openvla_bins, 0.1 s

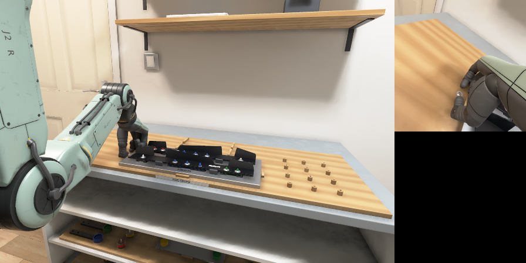R -242 84 795, -13 95 30, 21 -26 94, 11, tips 22 35 129, 23 78 131, 8 52 89, -13 48 79. Base. Camera 312, 3 -96 -27

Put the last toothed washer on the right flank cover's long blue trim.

128 127 128 128 128 128 13 128 130 128 128 126 128 128 128 128 128 128 128 128 128 128
